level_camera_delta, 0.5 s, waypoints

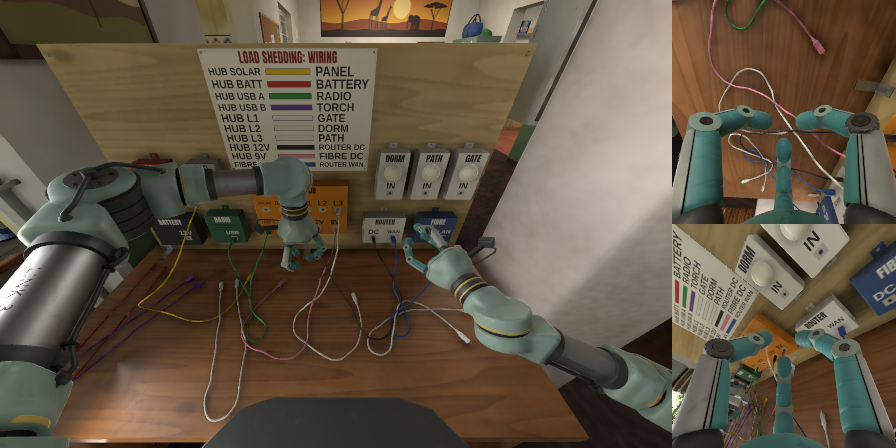R 203 352 429, -31 0 95, 16 99 6, 32, tips 0 -24 147, 21 12 147, -21 12 147. L -94 432 424, -1 100 0, -60 0 80, 30, tips 0 23 132, 20 -11 133, -19 -11 133. Base. Head 0 36. Camera 609, 0 59 81, 100 0 0

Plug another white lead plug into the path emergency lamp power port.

R500500500500500500499t500500500i500500500m500500500 L654575514500485499501t500500501i500500500m499500500 B500500500
